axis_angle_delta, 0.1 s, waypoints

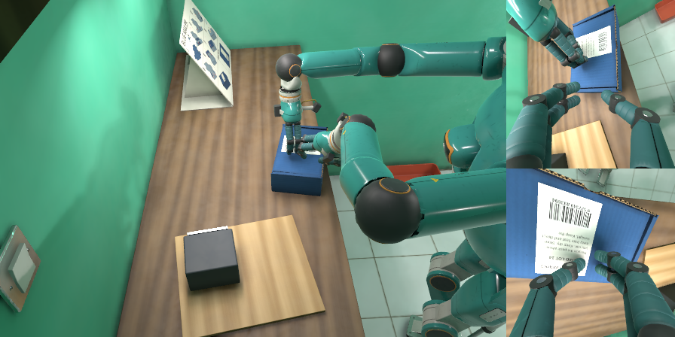R 583 -17 94, -10 20 -97, -47 86 22, 13, tips 0 -16 146, 12 14 147, -12 14 147. L 492 78 164, 49 -42 -76, -87 -13 -48, 30, tips 0 24 145, 12 -23 146, -12 -23 147. Base. Camera 284 903 907, 31 -67 -68, -93 -37 -6

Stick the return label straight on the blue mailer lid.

right position: -2.3 -2.9 -0.8; rotation: -0.68 0.57 -0.47 1.2; gripper: 1.5; thumb: 0.0 -0.3 0.2; index: 0.0 0.0 0.0; middle: 0.0 0.0 0.0
left position: 1.4 4.4 2.2; rotation: -0.11 0.97 -0.24 6.0; gripper: 3.0; thumb: 0.0 0.0 0.0; index: 0.0 0.0 0.0; middle: 0.0 0.0 0.0
base: 0.0 0.0 0.0
